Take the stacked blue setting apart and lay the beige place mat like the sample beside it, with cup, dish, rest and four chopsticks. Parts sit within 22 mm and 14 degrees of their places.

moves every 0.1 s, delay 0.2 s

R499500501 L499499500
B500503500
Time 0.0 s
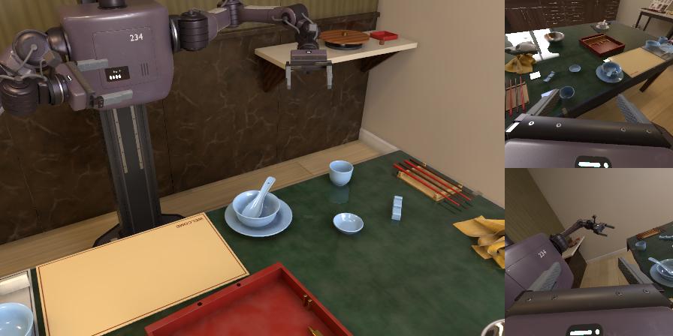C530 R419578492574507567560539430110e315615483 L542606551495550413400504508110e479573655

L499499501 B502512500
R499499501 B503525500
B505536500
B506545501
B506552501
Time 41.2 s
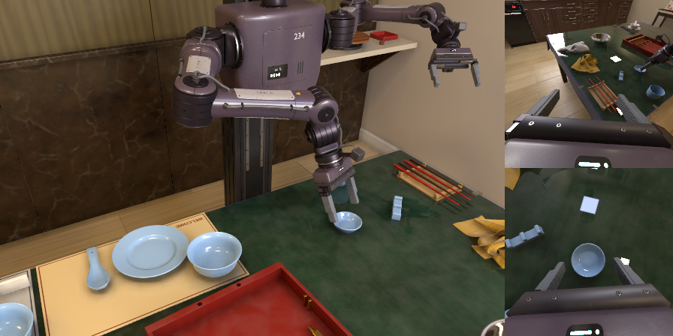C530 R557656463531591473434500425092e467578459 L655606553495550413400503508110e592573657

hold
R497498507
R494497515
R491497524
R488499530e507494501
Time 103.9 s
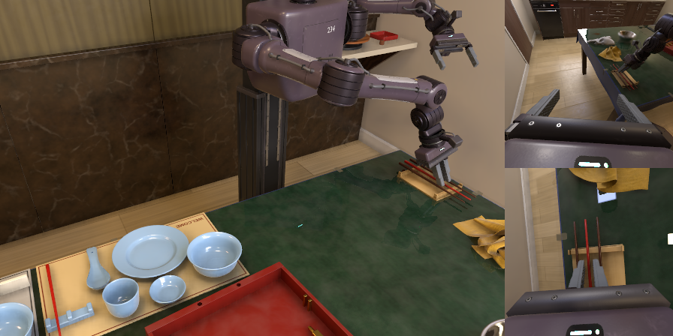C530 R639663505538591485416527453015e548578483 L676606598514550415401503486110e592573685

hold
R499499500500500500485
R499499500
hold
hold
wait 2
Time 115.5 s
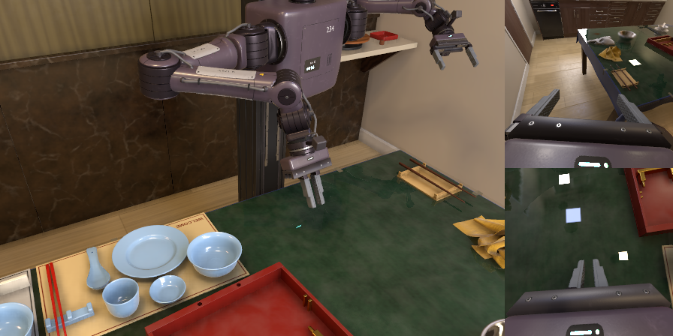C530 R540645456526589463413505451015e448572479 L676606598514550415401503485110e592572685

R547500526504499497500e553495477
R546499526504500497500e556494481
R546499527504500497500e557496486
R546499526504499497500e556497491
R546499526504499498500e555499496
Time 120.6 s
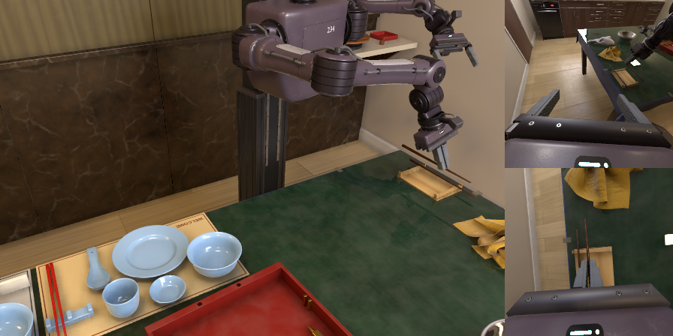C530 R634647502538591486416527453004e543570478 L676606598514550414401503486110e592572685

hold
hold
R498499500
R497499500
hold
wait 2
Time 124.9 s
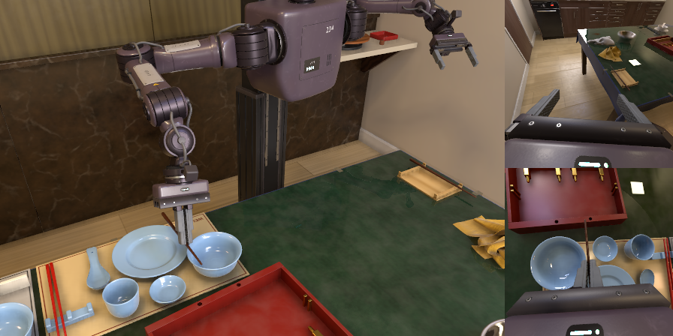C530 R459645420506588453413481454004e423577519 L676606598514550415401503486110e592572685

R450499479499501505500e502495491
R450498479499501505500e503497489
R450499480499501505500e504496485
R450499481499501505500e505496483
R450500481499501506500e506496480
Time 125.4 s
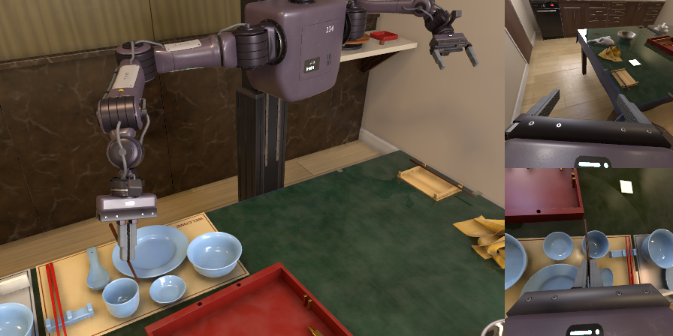C530 R431645409498588452414474455004e424576516 L675606598514550415401504486110e592572685

R453503482500501505500e509496478
R465515486500501504500e509500479
R477527491
R489533496
R497532500499500501500
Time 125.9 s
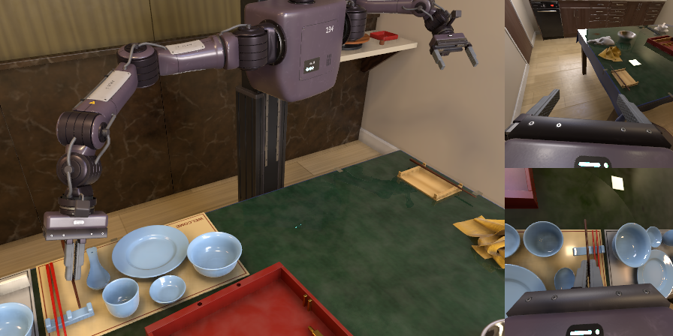C530 R407650399490587452416467456004e428574505 L675606597514550415401504486110e592573685

R501524501
R501514502500500500510
R501506502500500500508
hold
R500499501
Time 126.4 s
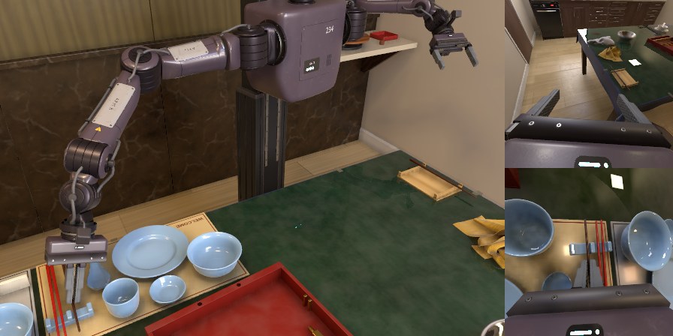C530 R405663399490587452417466456004e431575500 L675606597514550415401504486110e592573685

hold
hold
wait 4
R501499501
hold
R501499501
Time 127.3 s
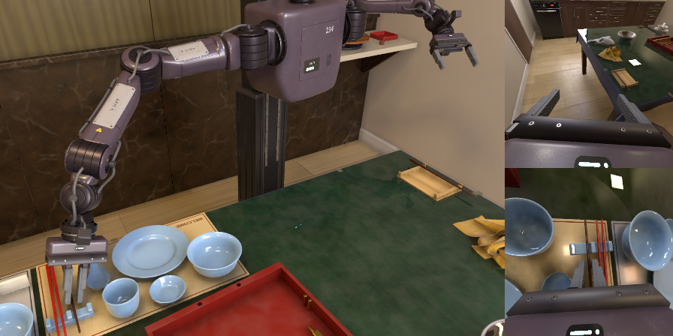C530 R406663399490587451417466457012e431575500 L675606597514550415401504486110e592573685

hold
hold
R501492505
R502484508
R501470510e491499518
R503460510500500499503e491498519
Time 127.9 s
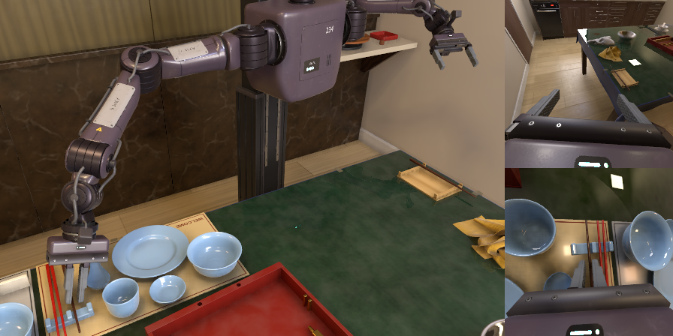C530 R406662399490587452417466456012e430575501 L675606597514550415401504486110e592573685

R512463511e492496518
R524473512500500498500e493498518
R538485514500500497500e494502516
R547495516500499496500
R552500518500499495500
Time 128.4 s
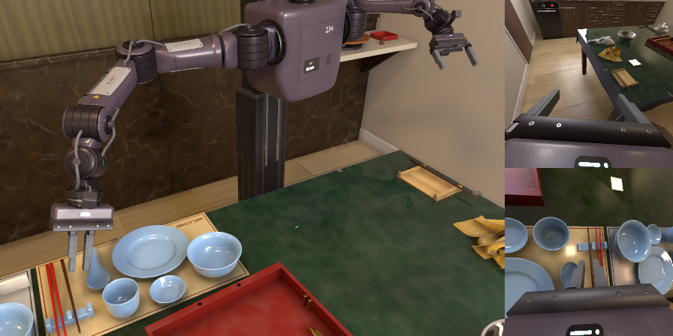C530 R412646405491587451416467457015e425574512 L675606598514550415401504485110e592572685

R552500519501499494500e497504511
R552499519501499495500e498507509
R552499519501499495500
R552500519501499495500
R552501520501499495500e500504501
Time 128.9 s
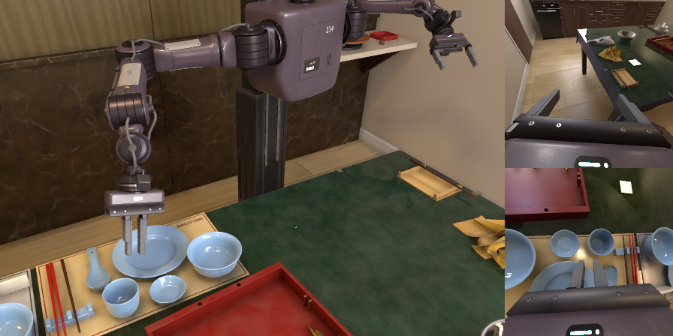C530 R440644414499588452414474455015e423576519 L675606598514550415401504485110e592572685

R552500520501499495500e500505499
R552499520502500495500e501504494
R551499520502500495500
R550500521502499495500
R551500522502499496500e503499484
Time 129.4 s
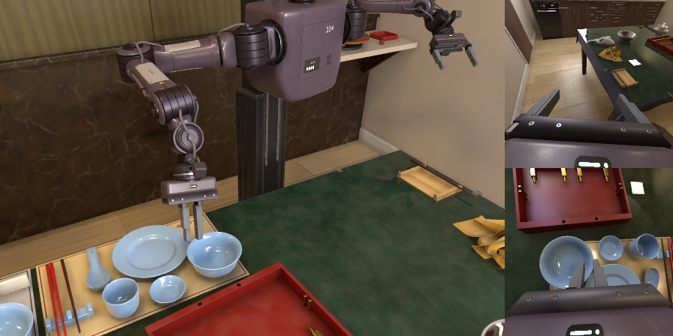C530 R469644425508588453413483454015e424578519 L675606598514550415401504486110e592572685

R551499521502499496500e506500479
R550499522502499496500e510501476
R550499522502499496500
R550500522502499496500
R550500523502499496500
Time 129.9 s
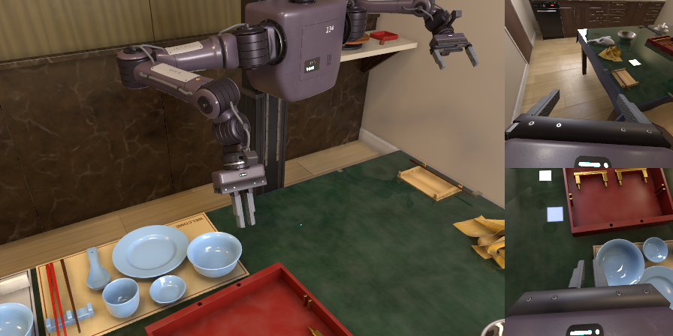C530 R497644437515589457412492453015e427577509 L676606598514550415401504485110e592572685

R550500524503500496500
R549499523503500496500
R549499524503499496500
R549499524503499496500
R549499524503500497500
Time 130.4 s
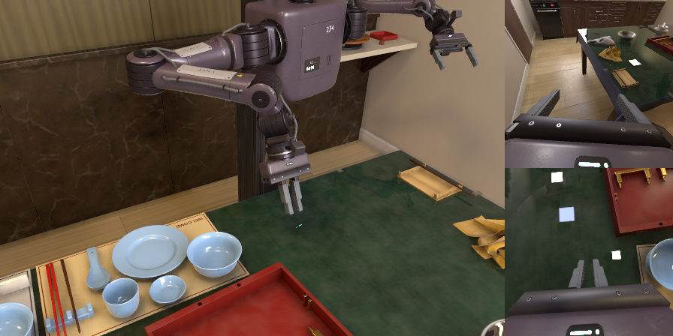C530 R525644449522589461412500452015e438573489 L676606598514550415401503485110e592572685

R548500525503500497500e550491465
R549500525503500497500
R548499525503500497500
R548499526503499497500
R548499526503499497500
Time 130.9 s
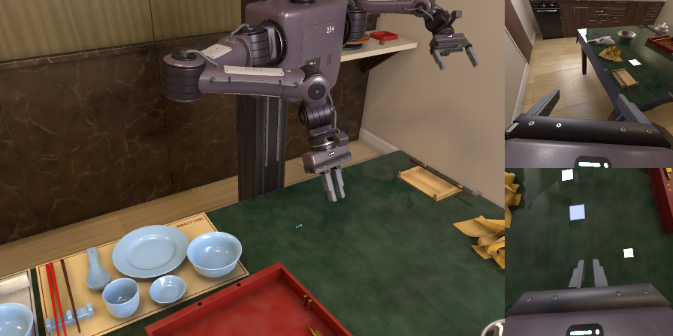C530 R553645462527590466413508451015e464569469 L676606598514550415401504485110e592573685

R547499526503500497500e556494491
R547499527503500497500
R547499527503499498500e556491501
R547499527504499498500e552488505
R547499527504499498500e551493509
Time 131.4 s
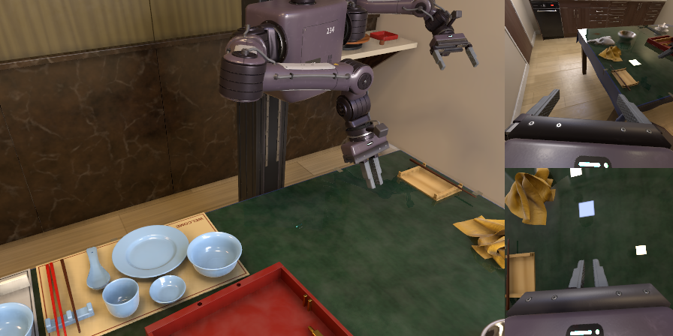C530 R580644476532590471414515452015e495566462 L676606598514550415401503485110e592573685

R546499527503500498500
R545500528503500498500
R546499528504499497500
R546499528504499498500
R545499528503500498500
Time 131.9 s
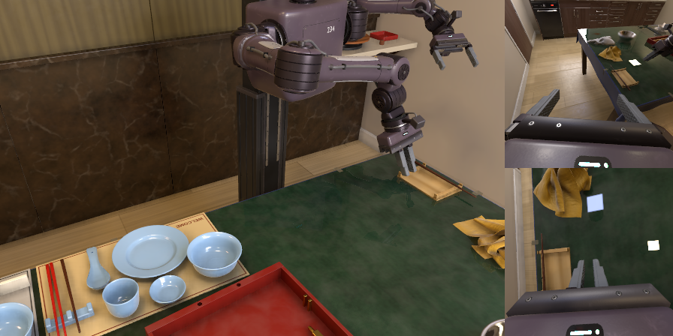C530 R607645491535591477415520452015e524564467 L676606598514550415401503485110e592572685

R545501528503500498500e541504527
R544505526503500499500e537505529
R536516519503499499500e530511525
R527526511e521521519
R515525503501500499500
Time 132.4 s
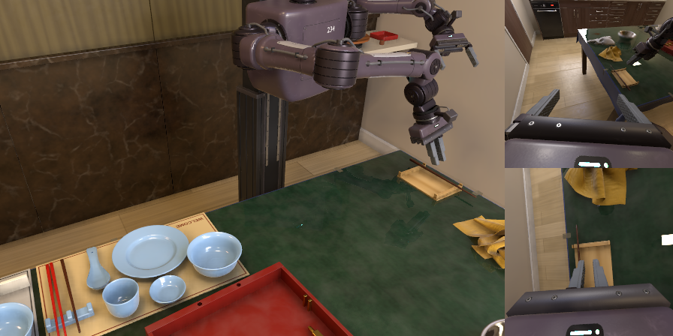C530 R633646507537592484415525453015e546567481 L676606598514550415401503485110e592572685

R506518500
R501509499
R498503499
hold
hold
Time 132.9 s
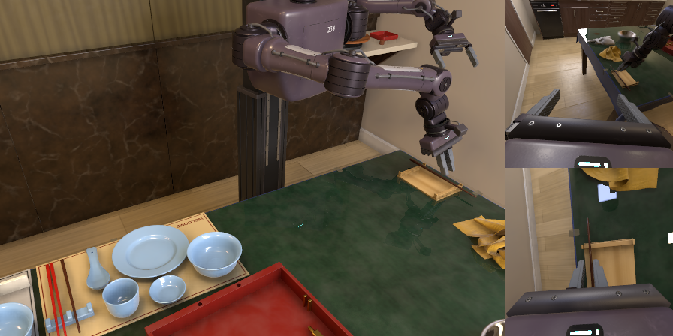C530 R642657510537592486416527453015e552574487 L676606598514550415401503486110e591572685

hold
hold
R498499499
R497499499
hold
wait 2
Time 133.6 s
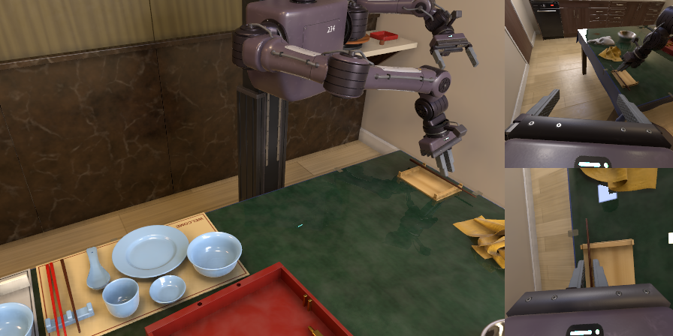C530 R642657509538592486416527453015e552574486 L676606598514550415401503486110e592572685

R500502499
R501506497
R503510497
R504512497
R503511498
R502508499
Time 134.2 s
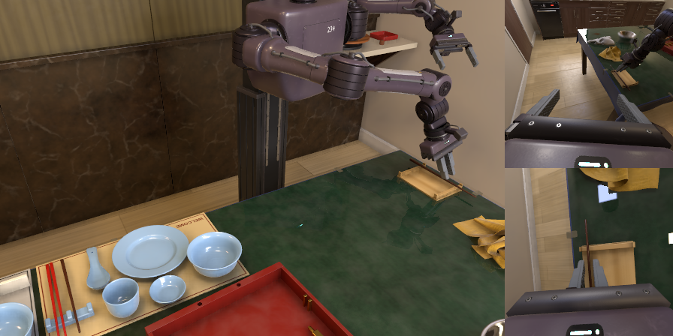C530 R643660508538592485416527453015e552576487 L676606598514550415401503485110e592572685

hold
R499500500
R499499500500500499485
hold
hold
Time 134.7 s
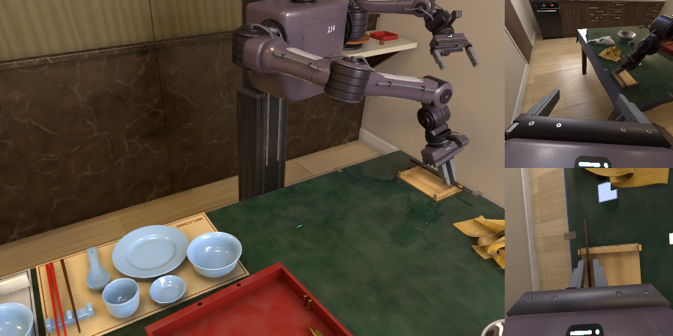C530 R644664507537592485416527453015e553578488 L676606598514550415401503486110e591572685

hold
hold
hold
R499498500
R499491500
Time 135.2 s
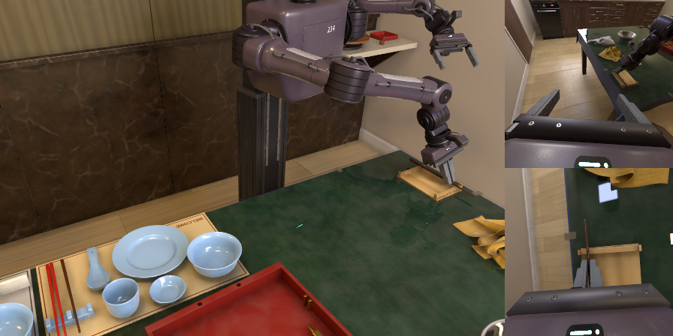C530 R644664507538591485416528453004e553578488 L676606598514550415401503486110e591572685

R499482500
R498471500
R498462500
R498467501
R498478500
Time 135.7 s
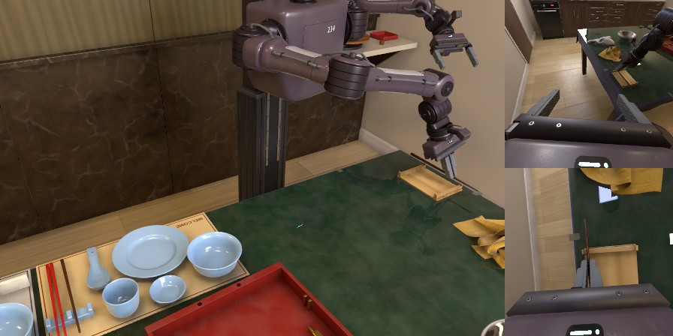C530 R644656507538591486416528453004e552574487 L676606598514550415401503486110e591572685

R499489500
hold
hold
hold
R492499497499500500500
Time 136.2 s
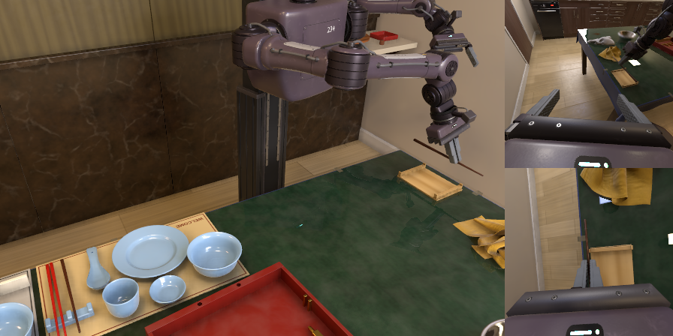C530 R644646508538591486416528453004e552569486 L676606598514550415401503485110e592572685

R484499492
R471499485498500501500
R460499480497500501500
R454498477497500501500e469494475
R452498476497500501500e465493476
